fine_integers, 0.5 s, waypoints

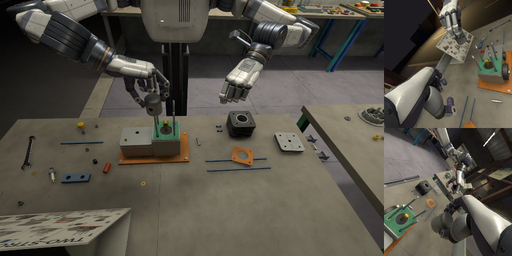R 582 -77 315, 16 29 -94, -22 94 25, 41, tips 15 18 124, 24 73 126, 7 74 125, -10 43 56, -22 41 51. L 547 154 271, 12 -13 -98, -69 70 -18, 20, tips 17 -22 107, 17 -72 108, 6 -43 74, -10 -40 67, -21 -39 60. Base. Camera 992 -19 626, -69 10 -72, 9 99 5
58234,-7731,31531,-2880,29114,4104,4061,1535,1774,12447,2380,7271,12555,655,7399,12545,-992,4335,5571,-2160,4131,5075,54738,15409,27148,-11600,28379,-2511,2035,1691,-2221,10659,1673,-7168,10774,641,-4344,7412,-1026,-4005,6664,-2124,-3938,5968,0,0,0

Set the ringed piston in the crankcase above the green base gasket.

50906,-5230,27718,-6970,28839,4487,2583,1609,3199,12211,2282,6538,12431,640,6598,12337,-1024,4278,5581,-2094,4082,5114,54718,15402,27163,-11598,28373,-2511,2081,1701,-2228,10660,1675,-7174,10769,642,-4336,7373,-1034,-3999,6663,-2096,-3939,5971,2,5,1
